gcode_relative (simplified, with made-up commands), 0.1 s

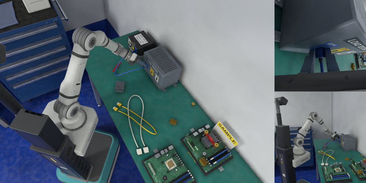R 532 -346 75, -3 -88 -47, -42 -41 81, 21. Base. Camera -368 -507 1142, 53 12 -84, 25 -97 2

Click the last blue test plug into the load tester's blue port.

G91 G1 X0.0 Y0.0 Z0.0 A0.0 B0.0 C0.0 S34.0
